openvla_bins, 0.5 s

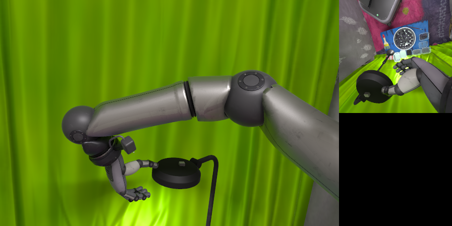R -46 150 554, 75 19 63, -30 95 7, 55, tips 13 5 105, 18 73 106, 3 72 105, -10 73 102. Camera 1214, 8 -97 -24

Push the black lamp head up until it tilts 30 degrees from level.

149 126 141 128 128 128 132 128 131 128 128 124 128 128 122 128 128 122 128
